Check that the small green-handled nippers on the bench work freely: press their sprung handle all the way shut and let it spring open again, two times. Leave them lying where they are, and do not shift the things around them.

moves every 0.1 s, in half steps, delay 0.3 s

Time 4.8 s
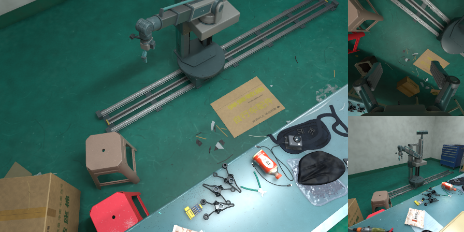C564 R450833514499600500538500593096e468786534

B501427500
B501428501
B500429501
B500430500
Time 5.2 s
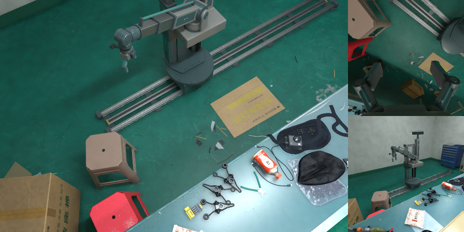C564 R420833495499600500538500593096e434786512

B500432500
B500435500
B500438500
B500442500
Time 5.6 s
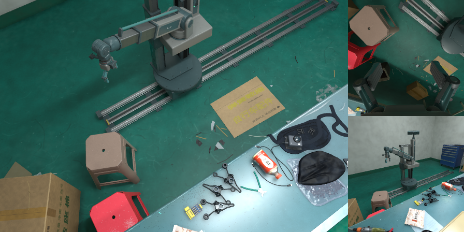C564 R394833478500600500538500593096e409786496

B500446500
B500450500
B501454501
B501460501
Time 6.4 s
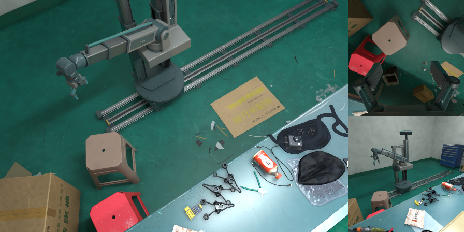C564 R357833454500600500537500593096e372786472

B500489500
hold
hold
hold
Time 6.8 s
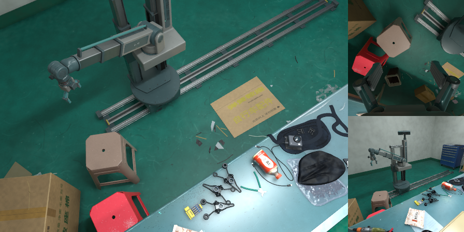C564 R351833449500600500537500593096e365786467

hold
hold
hold
R517502494498508499500
R538502485497516497500
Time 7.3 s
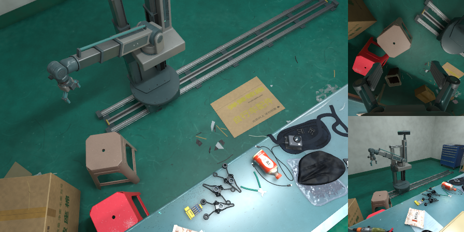C564 R351833449499600500537500593096e365786467

R567504472495528496500
R587504463496538494500
R600506457497546492500
R605506455495548492500
R608506454495548490500
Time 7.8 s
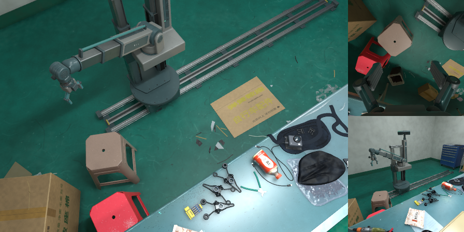C564 R357833446501600498546501589096e372787465

R608506454495548490500
R610506455495548490500
R610508455495548490500
R610508455496548488500
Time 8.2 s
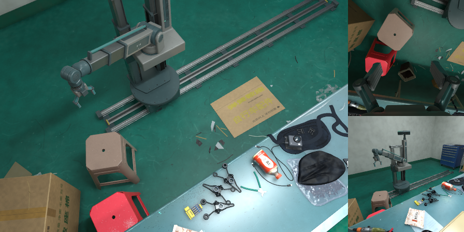C564 R374834439504600495568501573096e385788461

R608508454496548488500
R608508454496548488500
R608508454497548486500
R608508454499548487500
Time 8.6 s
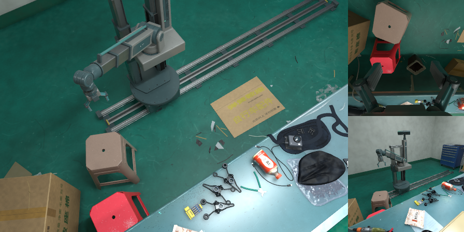C564 R392835432508599491585498552096e399790457

R608508454499548485500
R610508455499548485500
R610508455499548485500
R610506455499548485500
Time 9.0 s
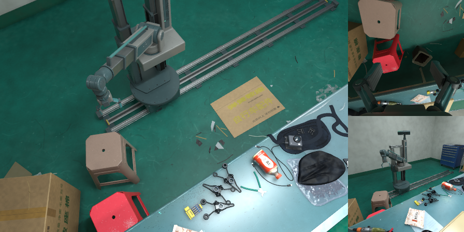C564 R408836426511599488595493531096e409791454

R608506454499548485500
R608508454502548484500
R608508454502548484500
R608510454502546484500
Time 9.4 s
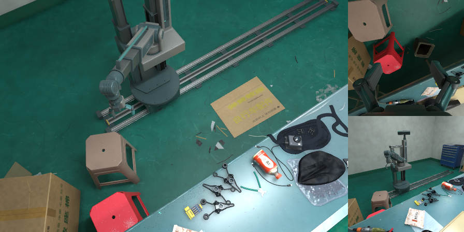C564 R428838417516597484599484501096e425793448

R608510454503546482500
R608510454503546482500
R608508454503546482500
R608508454503546482500
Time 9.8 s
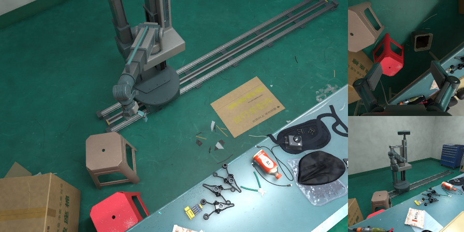C564 R443839411519596480595477478096e435794445

R608510454504546480500
R609510452504546480500
R609512452505546481500
R609510452506544479500
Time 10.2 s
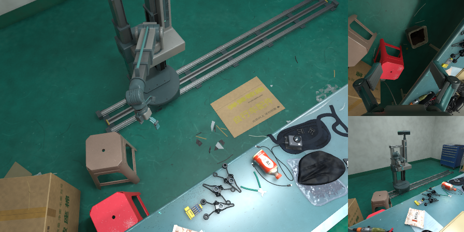C564 R461841403523595477583469454096e448796440

R608510454506544479500
R608510454506544479500
R608512454506544479500
R608512454507544477500
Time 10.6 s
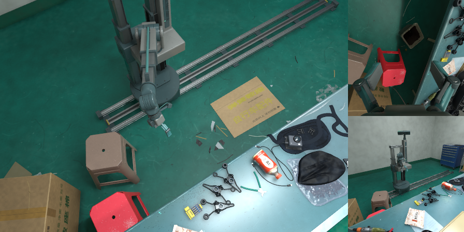C564 R481843395527592473562462431096e465799433

R606512453507544477500
R606512453507544477500
R607514451509544478500
R607514451509542476500
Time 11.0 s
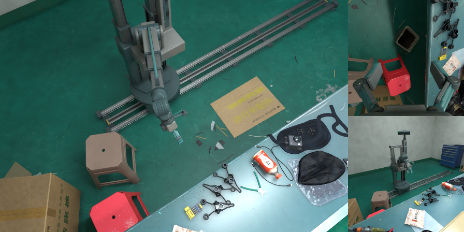C564 R498844387530590469538459417096e479801427

R609514452509542476500
R608514454509542476500
R606516453509542476500
R607516451510542474500
